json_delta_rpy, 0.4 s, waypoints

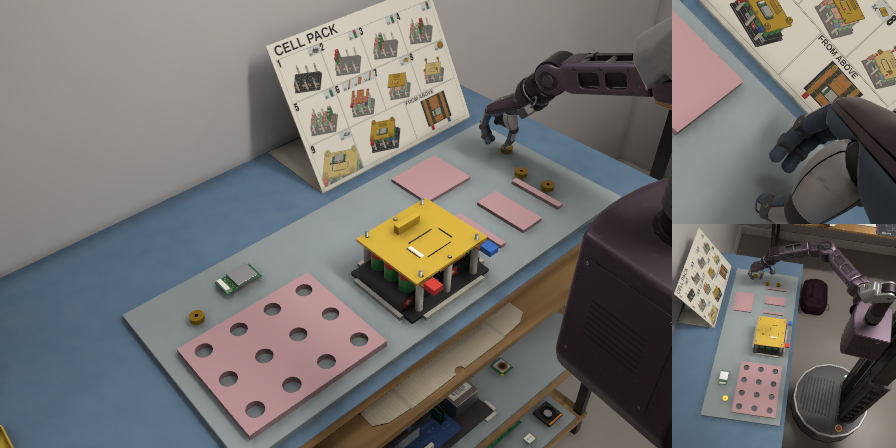R 620 -333 925, -2 0 -100, 98 19 -2, 25, tips 12 20 104, 20 58 105, 5 58 105, -9 34 55, -18 32 50. Base. Camera -198 542 1708, 66 -39 -65, -54 -84 -4

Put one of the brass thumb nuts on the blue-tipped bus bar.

{"arm": {"position": {"x": 17.2, "y": -44.7, "z": -17.8}, "rotation": {"roll": -0.4, "pitch": -0.5, "yaw": 0.5}, "thumb": {"thumb_x": 0.0, "thumb_y": 0.1, "thumb_z": 0.0}, "index": {"index_x": 0.0, "index_y": -0.1, "index_z": -0.1}, "middle": {"middle_x": -0.4, "middle_y": 0.1, "middle_z": 0.3}, "ring": {"ring_x": -0.1, "ring_y": 0.0, "ring_z": -0.8}, "little": {"little_x": -0.4, "little_y": 0.1, "little_z": -0.5}}, "base": {"forward": -0.1, "left": 0.1, "turn_left": 0.0}}
